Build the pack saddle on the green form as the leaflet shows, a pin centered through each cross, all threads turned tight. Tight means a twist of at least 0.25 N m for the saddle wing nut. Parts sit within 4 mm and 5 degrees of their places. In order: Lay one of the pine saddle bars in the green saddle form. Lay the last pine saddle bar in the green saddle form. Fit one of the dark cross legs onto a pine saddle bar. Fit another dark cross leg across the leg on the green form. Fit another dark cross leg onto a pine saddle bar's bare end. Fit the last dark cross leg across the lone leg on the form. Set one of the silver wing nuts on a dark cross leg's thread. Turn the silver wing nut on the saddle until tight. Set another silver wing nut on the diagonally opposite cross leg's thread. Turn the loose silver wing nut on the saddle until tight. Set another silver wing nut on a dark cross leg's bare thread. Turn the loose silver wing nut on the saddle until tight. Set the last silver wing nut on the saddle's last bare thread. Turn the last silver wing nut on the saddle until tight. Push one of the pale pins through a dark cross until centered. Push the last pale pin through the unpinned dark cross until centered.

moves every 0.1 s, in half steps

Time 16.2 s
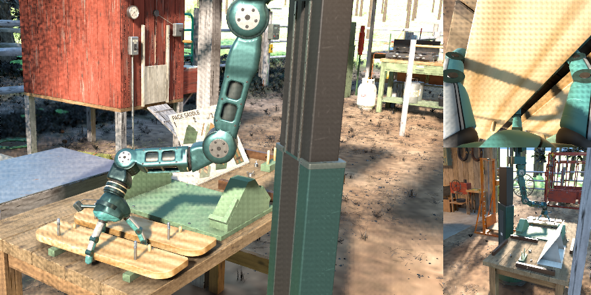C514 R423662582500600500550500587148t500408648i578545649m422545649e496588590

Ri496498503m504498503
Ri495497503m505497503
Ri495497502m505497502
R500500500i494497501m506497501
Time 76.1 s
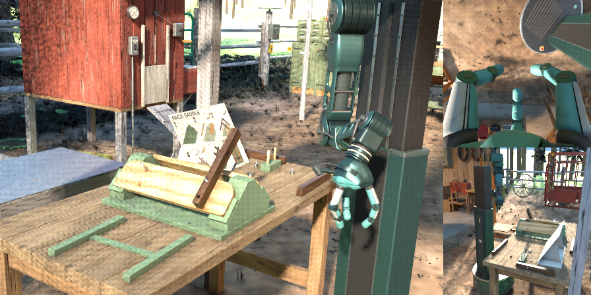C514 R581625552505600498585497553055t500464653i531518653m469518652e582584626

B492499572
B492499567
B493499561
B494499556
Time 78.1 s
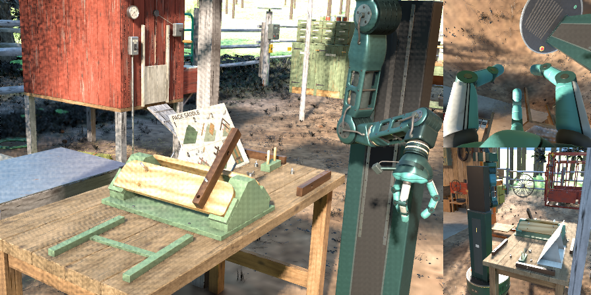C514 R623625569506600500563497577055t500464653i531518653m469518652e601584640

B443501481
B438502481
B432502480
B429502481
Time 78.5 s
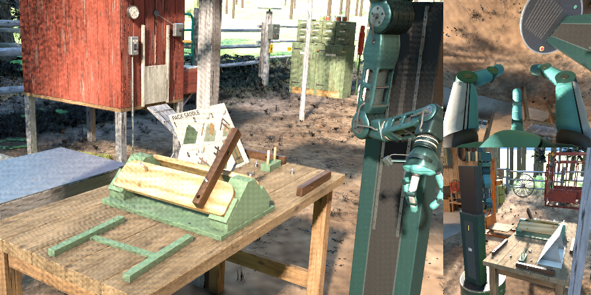C514 R636625588506600499567497574055t500464653i531518653m469518652e617584659

B426502481
B425503480
R500500500 B424503481
B423502483
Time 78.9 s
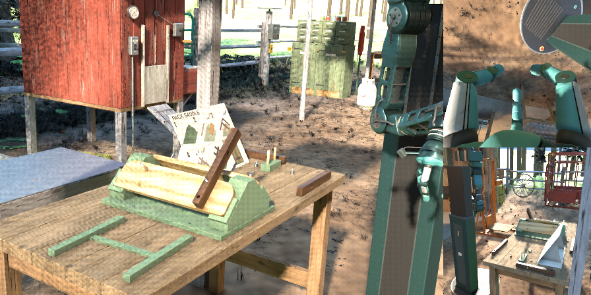C514 R654625609506600499571497570055t500464653i531518652m469518652e639584681

B422502484
B422502483
B424502483
B427502485
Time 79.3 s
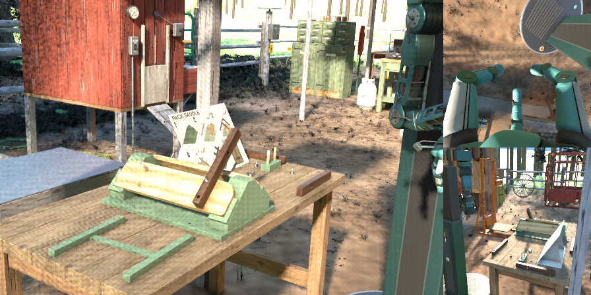C514 R676625633506600498575497566055t500464653i531518653m469518652e662584703

B430502485
B434502486
B437501487
B442501488
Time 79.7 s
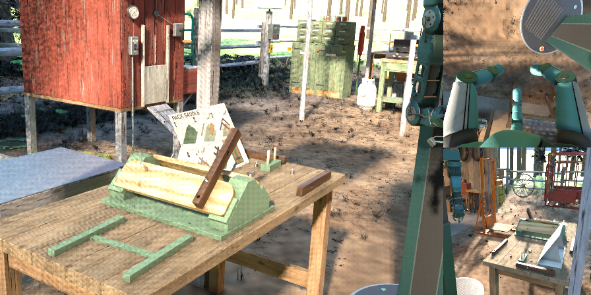C514 R692625648506600498578497563055t500464653i531518652m469518652e684584721

B447501488
B453501489
B458501492
B465501493
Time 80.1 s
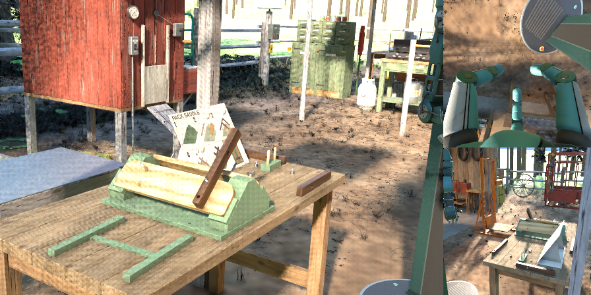C514 R707625662505600498580497560055t500464653i531518653m469518652e700584734

B472501494
B479501496
B486501498
B493501499
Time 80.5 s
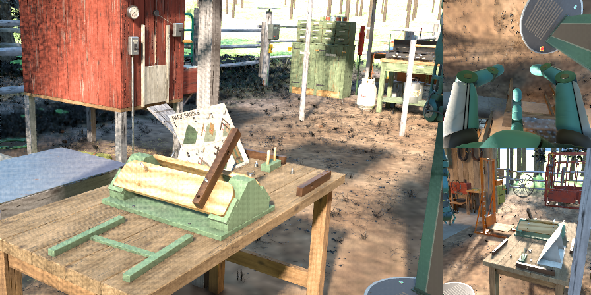C514 R712625666505600498580497559055t500464653i531518653m469518652e708584739

B499501496
B503501488
B506500478
B508500467
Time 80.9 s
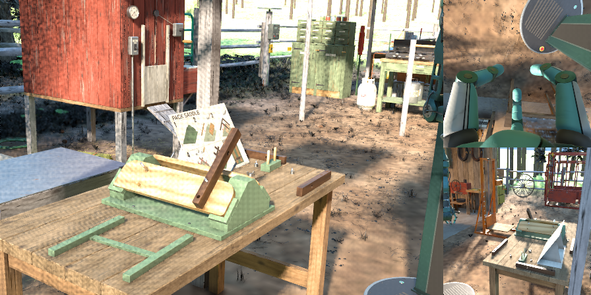C514 R710625666505600498582497558055t500464653i531518653m469518652e707584739

B510500458
B513500450
B515500443
B517500436
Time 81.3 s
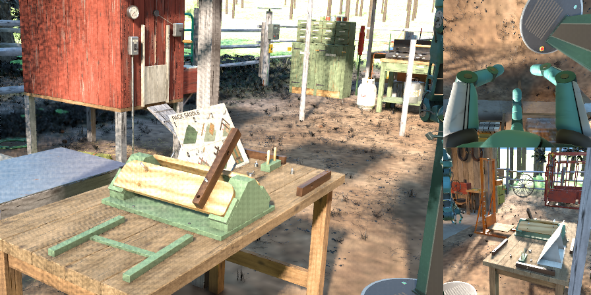C514 R695625666505600497589497545055t500464653i531518653m469518652e703584739

B518499429
R497500501 B520499422
B521499417
B523498412
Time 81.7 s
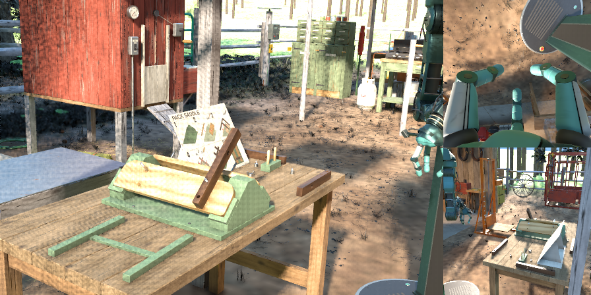C514 R676625670504600496596497529055t500464653i531518652m469518652e697584740

B524498409
B524498407
B524498407
B524498406
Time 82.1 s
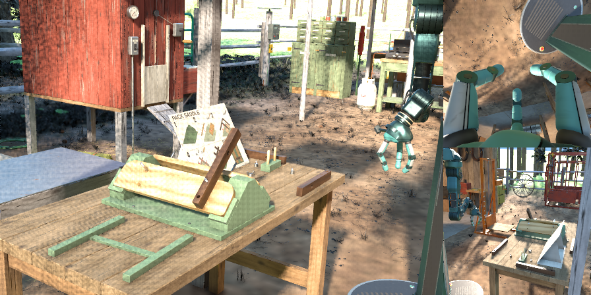C514 R649625682503600495600497501055t500464653i531518653m469518652e689584743

B524498408
B524498410
B523498414
B522498418
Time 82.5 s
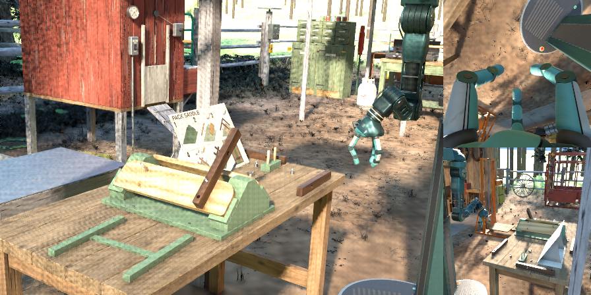C514 R629625698502600495597497477055t500464653i531518653m469518652e682584748

B520498423
B518498430
B516498438
B515499446
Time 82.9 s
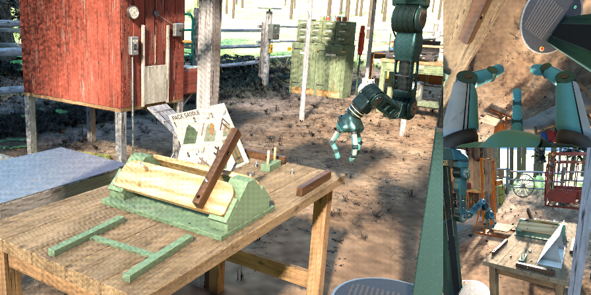C514 R616625714501600494591497459055t500464653i531518652m469518652e678584753

B513499455
R501500498 B510499464
B508499472
B505499482
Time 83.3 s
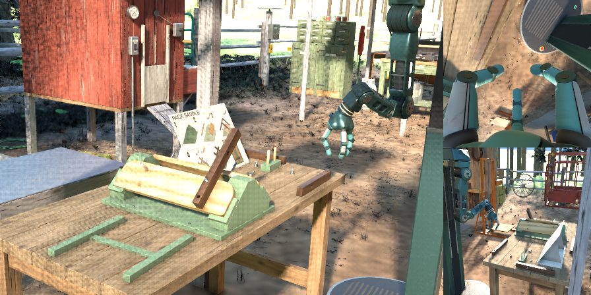C514 R610625723501600494587497450055t500464653i531518653m469518652e676584756

B503499492
hold
hold
hold
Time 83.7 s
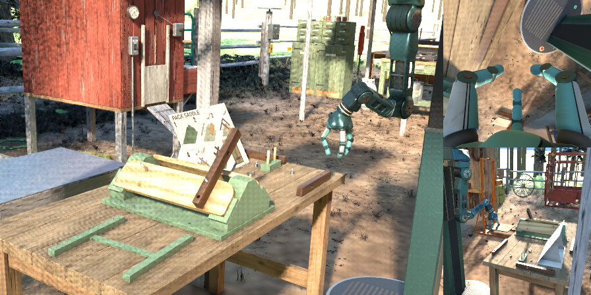C514 R610625723500600494586497450055t500464653i531518652m469518652e676584756

hold
R493514519 B500500500
R488530540502502501500
R482548564504504499500
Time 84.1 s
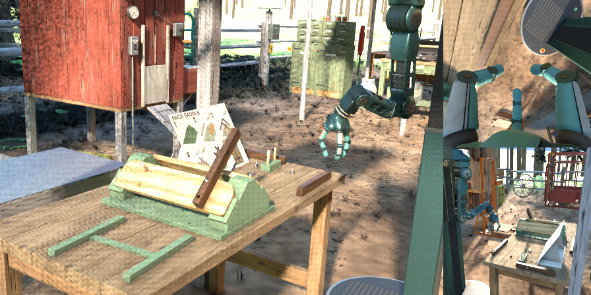C514 R609627727500600495586497449055t500464653i531518652m469518652e678584757

R477558577506506500500
R475566587506506500500
R475568589506506502500
R478568579506504502500
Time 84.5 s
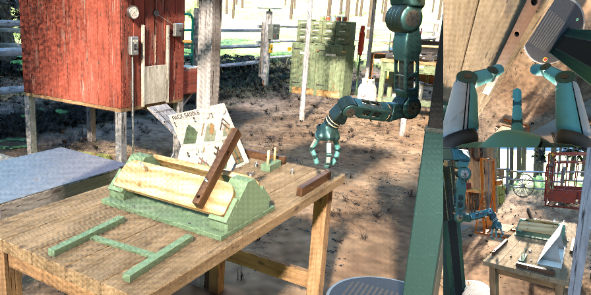C514 R603642746501600498584498445055t500464653i531518653m469518652e682583754

R483564564
R491558537
R497550514
R499530502
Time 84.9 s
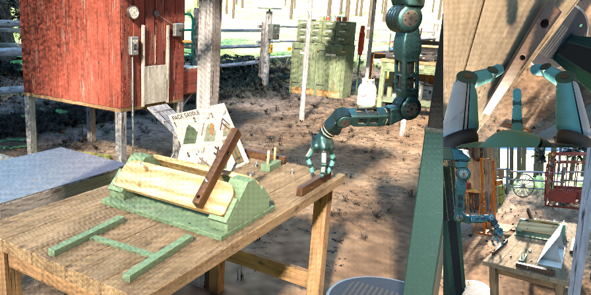C514 R602653752500600499584499445055t500464653i531518653m469518652e681583752

hold
hold
R500500500
R500502500500502500500
R500510500
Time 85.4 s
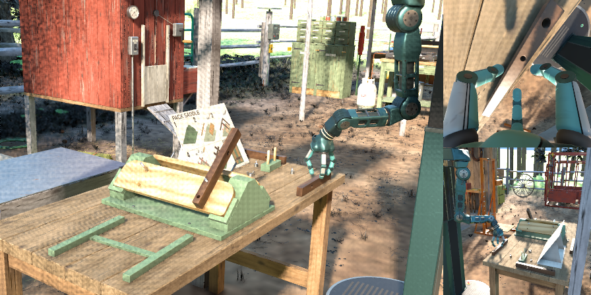C514 R602654752500600500584500445055t500464653i531518653m469518652e681583752

R498520499
R498526499
R498526499
R501524498
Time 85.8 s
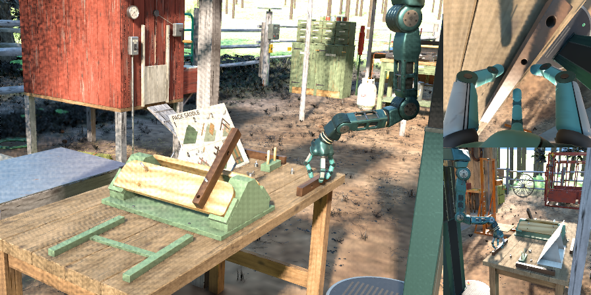C514 R602658752500600500583500444055t500464653i531518653m469518652e679584752

R501522498
R500514500
hold
hold
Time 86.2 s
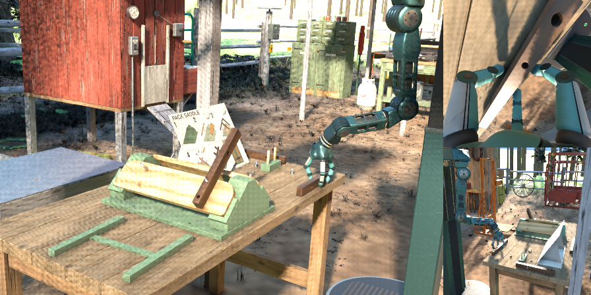C514 R602661752500600500583500444055t500464653i531518653m469518652e678584752

hold
Rt500507499i495497500m504497500
Rt500512499i490494500m509495500
Rt500513500i489494500m510494500
Rt500512500i489494500m510494500
